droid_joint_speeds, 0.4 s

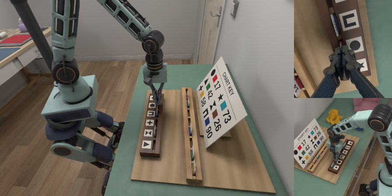R joints -15 19 -36 120 15 45 -105, 415 -114 73, 1 -1 -100, -97 26 -1, 0. Torso joints 307. Camera 333 -673 592, 4 75 -66, 99 -14 -9

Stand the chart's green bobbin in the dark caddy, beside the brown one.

[-0.03, -0.08, -0.03, -0.06, -0.08, 0.12, 0.07, 0.80, 0.000]
